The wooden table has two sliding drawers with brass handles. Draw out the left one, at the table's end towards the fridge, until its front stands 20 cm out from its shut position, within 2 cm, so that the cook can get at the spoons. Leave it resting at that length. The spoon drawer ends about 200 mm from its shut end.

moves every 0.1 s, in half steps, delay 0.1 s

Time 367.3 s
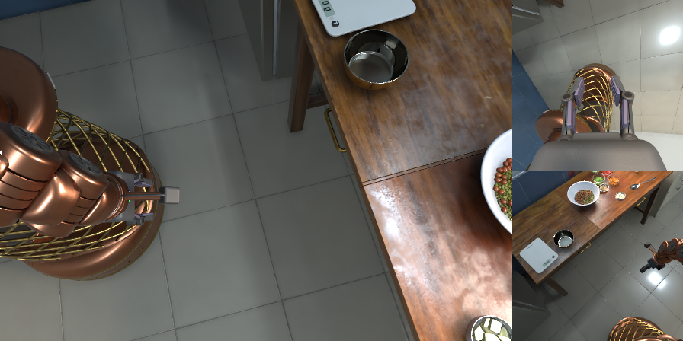C570 R450661298512596525502525403042e399563306

R578546544528528486500
R579546547529526484500
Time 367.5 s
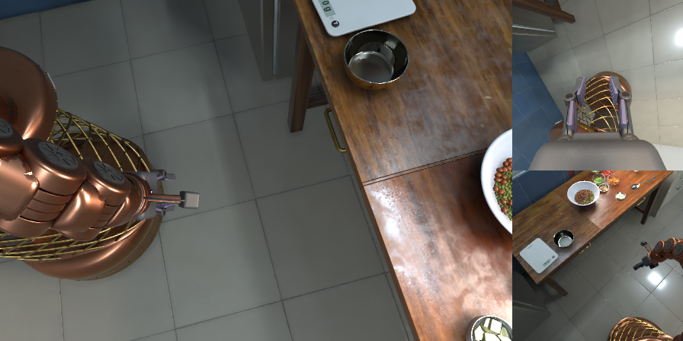C570 R458666303519592533494535406041e403568302

R580544545529526484500
R580546545531528485500
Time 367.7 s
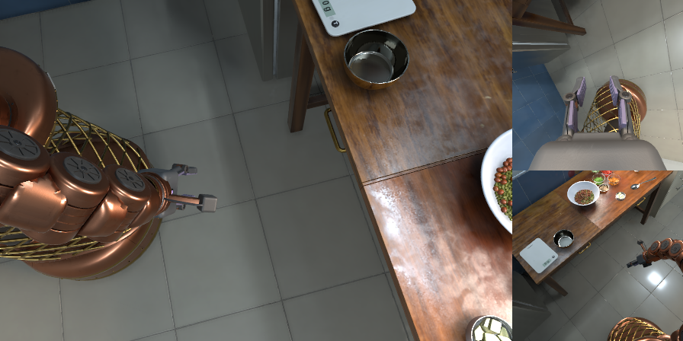C570 R466671308526587541488545411041e407574298

R580544545530528487500
R578544544528528486500
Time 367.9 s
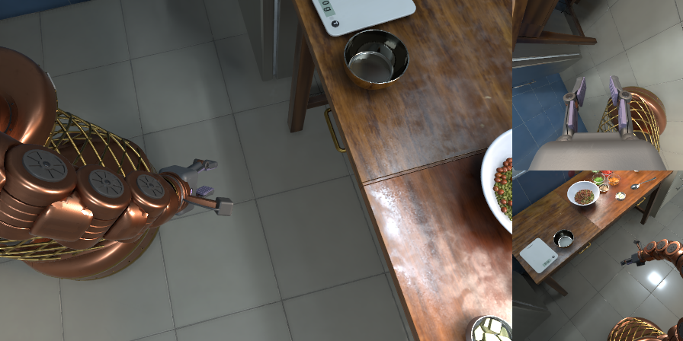C570 R475675312534581547481555419041e410581294

R579544547529528484500
R580542545529528484500
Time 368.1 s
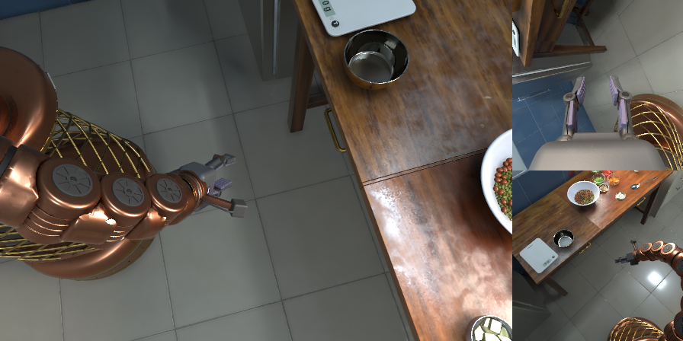C570 R483680317542575552476564427041e414589292

R580542545528528486500
R581542544528528486500
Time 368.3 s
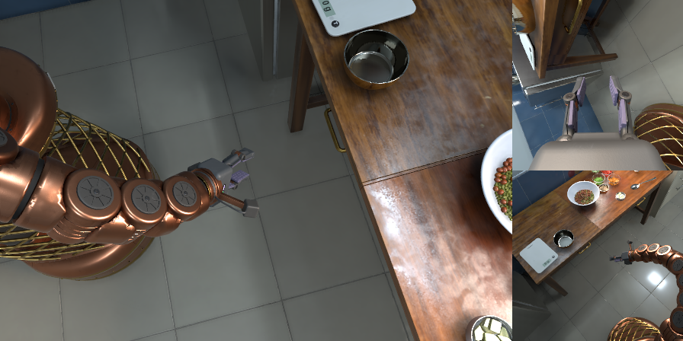C570 R492685322550567556473573437041e417598290

R580540545528528486500
R579542547528528486500e535592531
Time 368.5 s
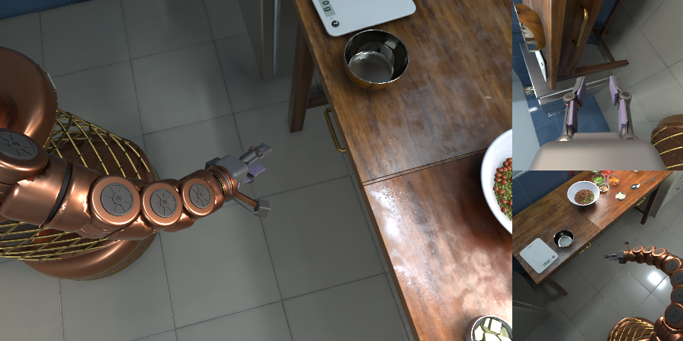C570 R501689327558558557471580448041e420607291

R580540545528528486500e541582541
R581538544528528486500e548578550
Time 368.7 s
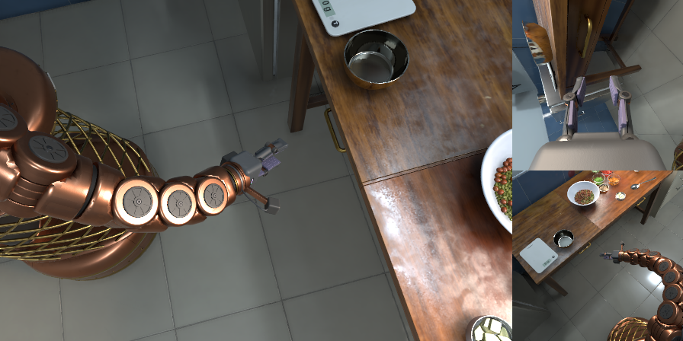C570 R509693331565550557470586459041e424617294

R577534543530530487500e545578558
R572528539530530487500e541574562
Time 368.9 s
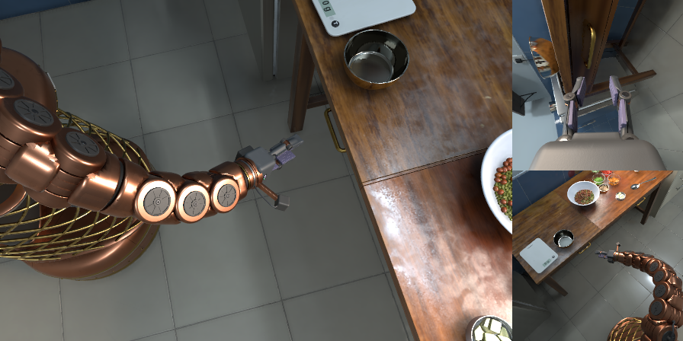C570 R518697336572541556470591472041e430625299

R561522530526526487500e532562557
R546514524520522488500e526548547
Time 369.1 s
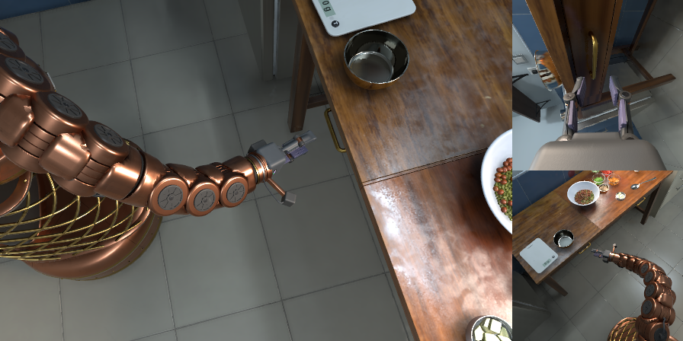C570 R525700340579532552471595484041e435632306

R527506513511514493500e515528531
R512502507505508496500e506512515
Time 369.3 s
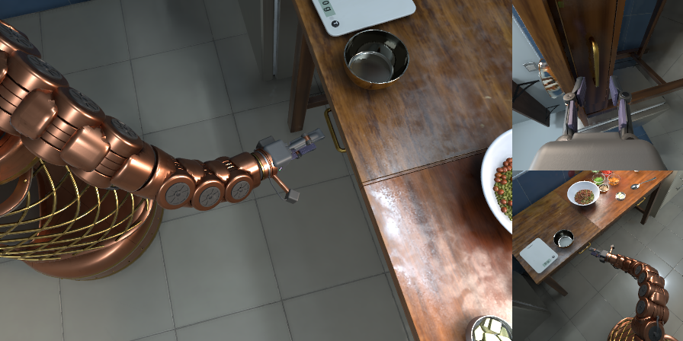C570 R529701342583527549474596492041e438637310

Re500504504
hold
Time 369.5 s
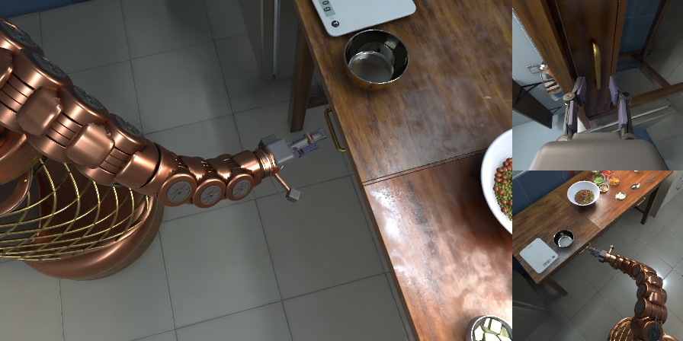C570 R530702343584525547475597494041e439639312

hold
R517506510
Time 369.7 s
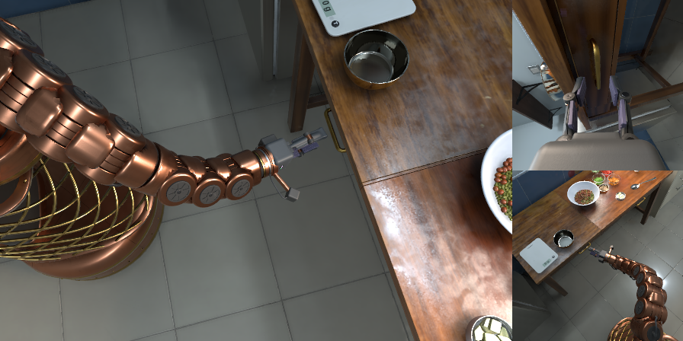C570 R530701343585525547475597494041e439639312

R535512520
R544516527
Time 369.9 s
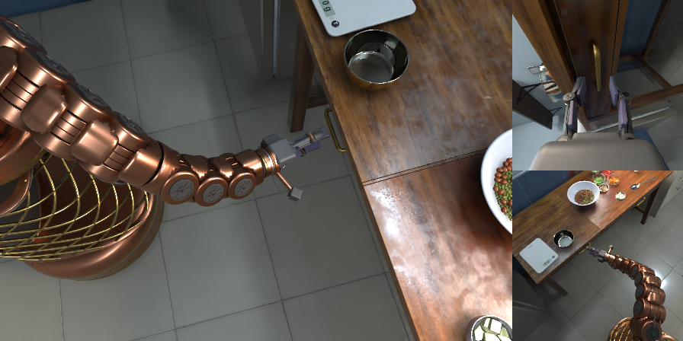C570 R532702344585525547475597494041e440639314

R544514525500500500460
R536508522
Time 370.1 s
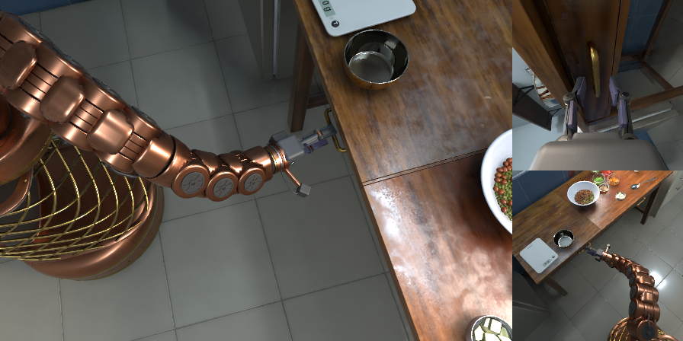C570 R537704347584525548475597494041e444642318

R523508516
R511504509
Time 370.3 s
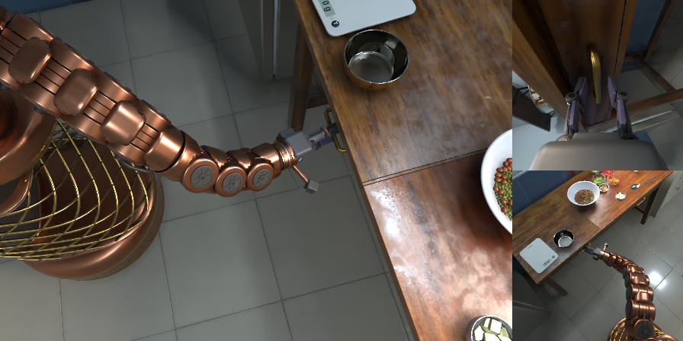C570 R540705349584525548475597493032e448644322

hold
hold
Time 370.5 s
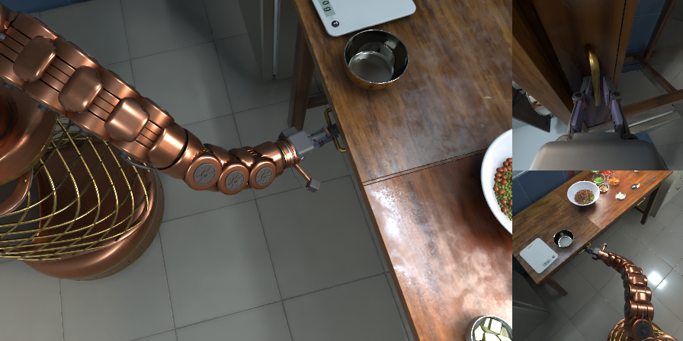C570 R541705349584525548475597494015e449645324

hold
R500500500
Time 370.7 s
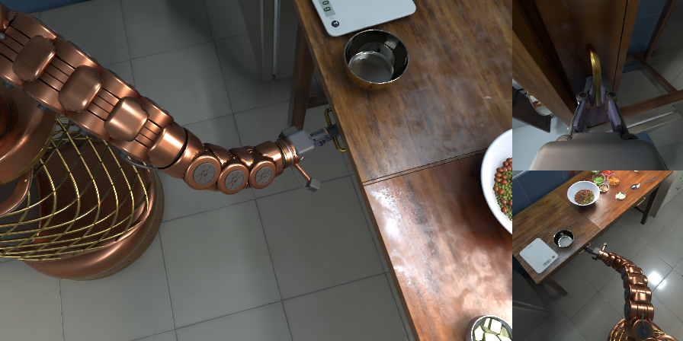C570 R541705349584525548475597494009e449645324

hold
hold
R484500496
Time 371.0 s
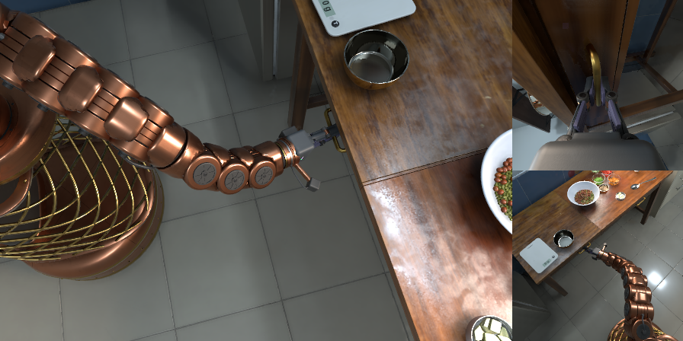C570 R541705349584525548475597494009e449645324

R465500492
R440502484
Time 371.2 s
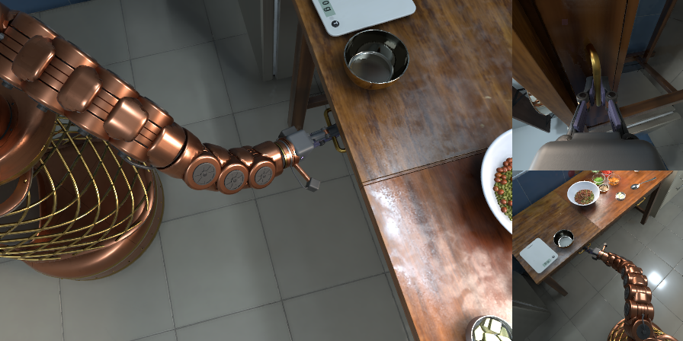C570 R541705349584525547475597494009e448644323

R420502480e449480432
R404502475e440478411
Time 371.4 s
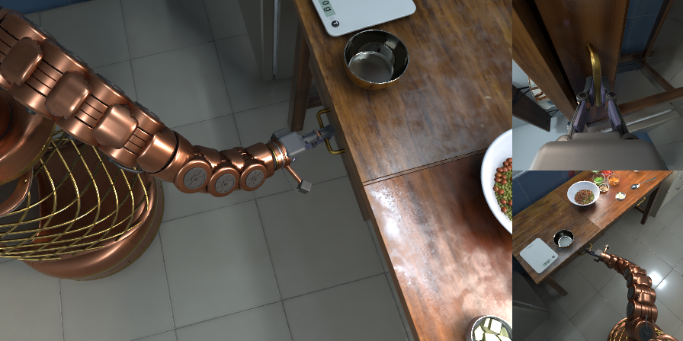C570 R535705348585525547475597494009e443643320

R396502473e431486406
R390502470
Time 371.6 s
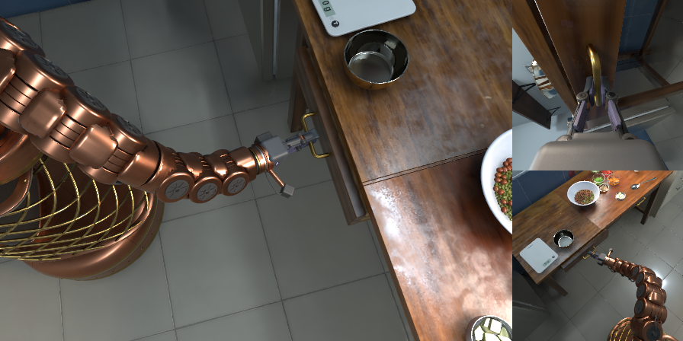C570 R525705345585525546475597494009e437640311

R393502474
R404500475e420506423
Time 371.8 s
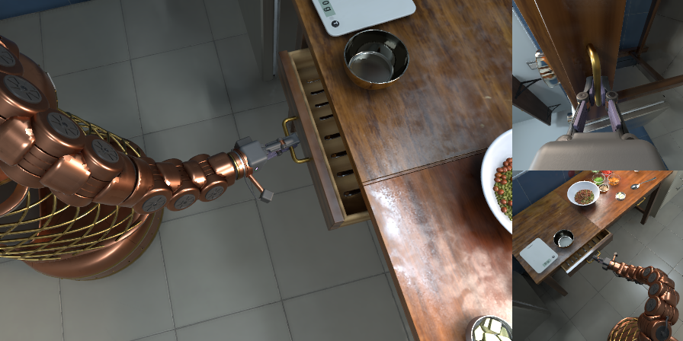C570 R513705342585525547475597494009e428640301

R417500481e443500434
R438500483e468496452
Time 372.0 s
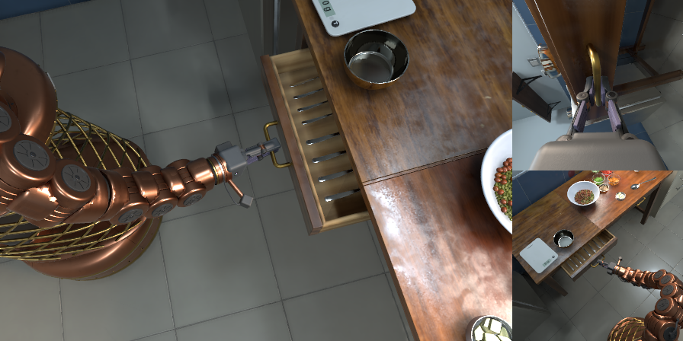C570 R503705340585525547475597494009e418641293

R458500490
R478500494
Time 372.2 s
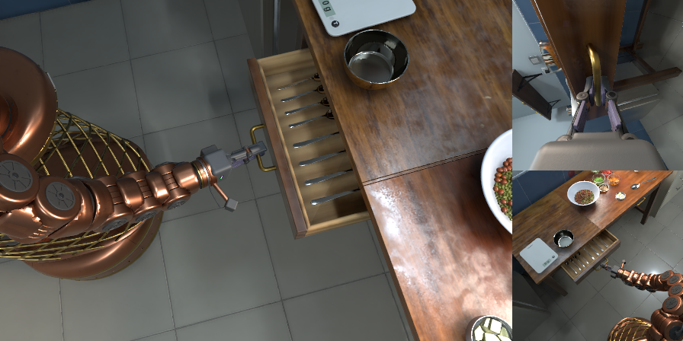C570 R496705338585525547475597494009e414641288

hold
hold
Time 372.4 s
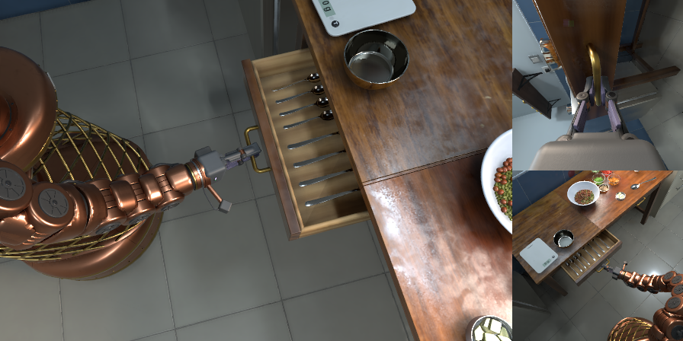C570 R493705338585525547475597494009e412641286

hold
R498500499500498500540
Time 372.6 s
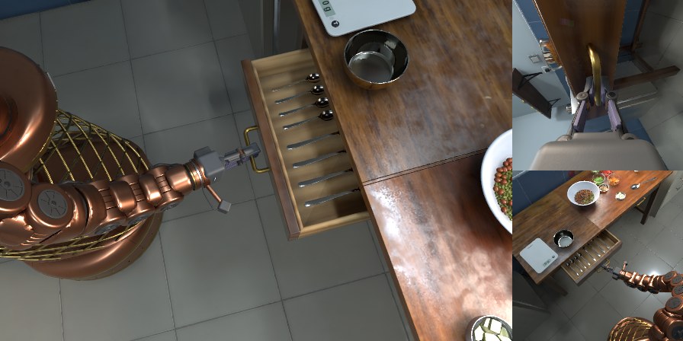C570 R493705338585525547475597494009e412641286

R497500498500498500540
R497500498502500501540
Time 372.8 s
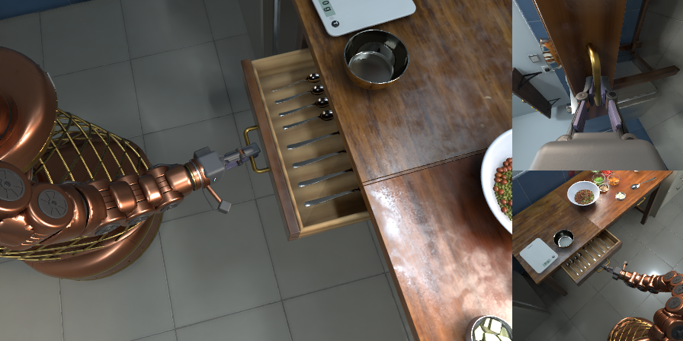C570 R493705337584525548475597493013e412641286

R496500500502500501540
R496500500500500500540
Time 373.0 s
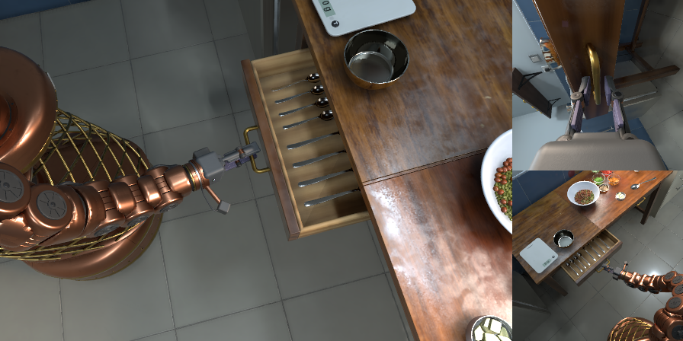C570 R492705337584525548475597494028e412641285

R492498498500500500540e503498495
R481494489500500500540e487490483
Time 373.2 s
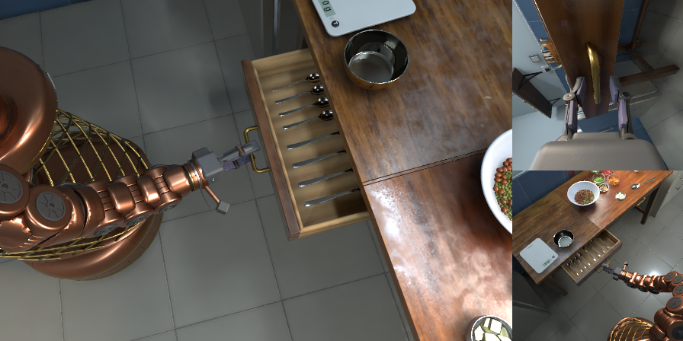C570 R492705337584525548475597494046e411641285

R463490479500500500540
R447484468500500500537
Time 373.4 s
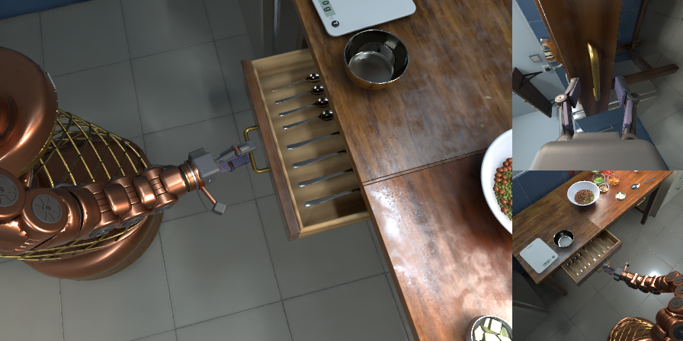C570 R489704336584525547475597494063e410640284

R437480462
R439482466
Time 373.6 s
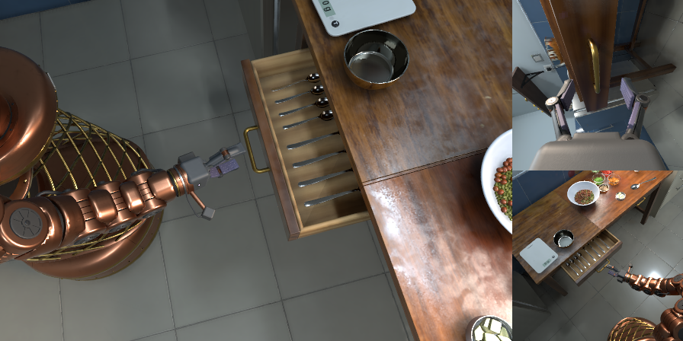C570 R483702333585525547475597494081e404640279

R451488472
R472496484
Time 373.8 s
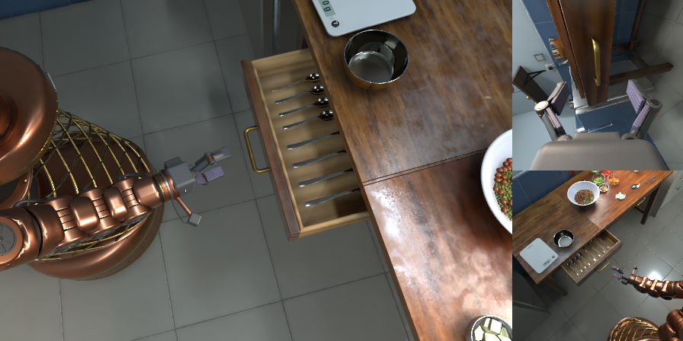C570 R477700329585525547475597494096e395639274

hold
R499502502
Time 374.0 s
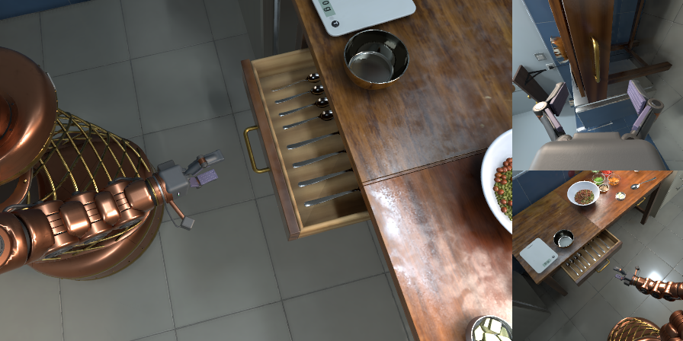C570 R475700328585525547475597494096e392639272

hold
hold
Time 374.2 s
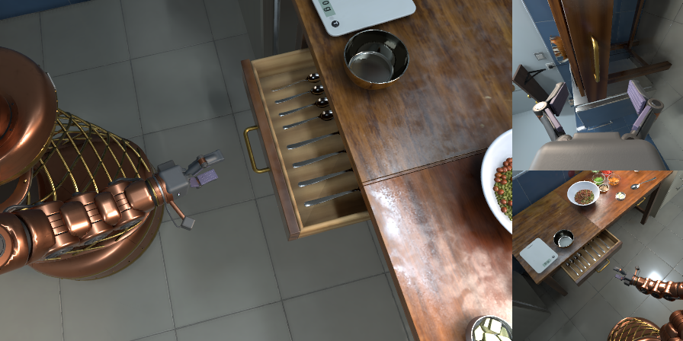C570 R475700328584525547475597494096e392638272

hold
hold
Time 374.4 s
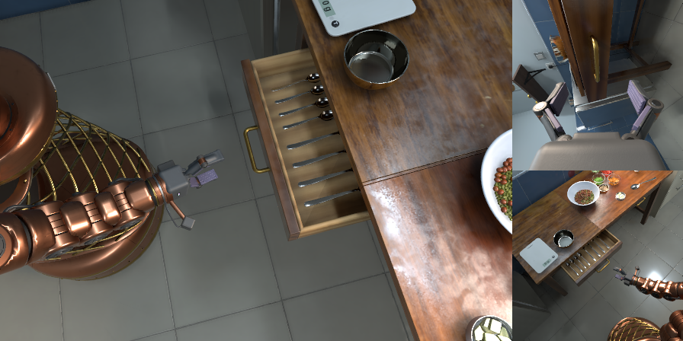C570 R475700328584525547475597494096e392638272

hold
hold
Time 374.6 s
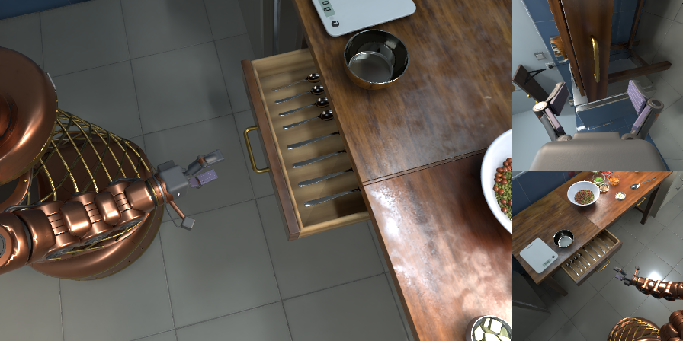C570 R475700328584525547475597494096e392638272

hold
hold
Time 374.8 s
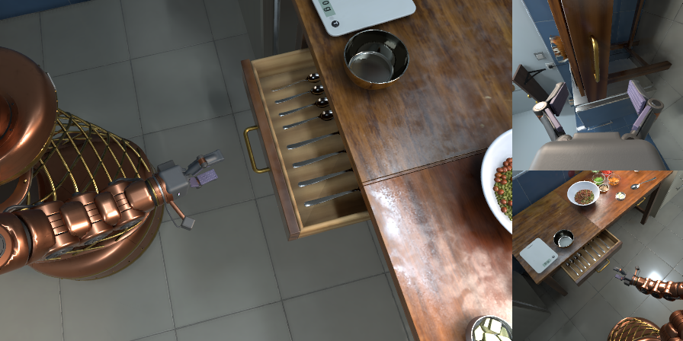C570 R475700328584525547475597494096e392638272

done
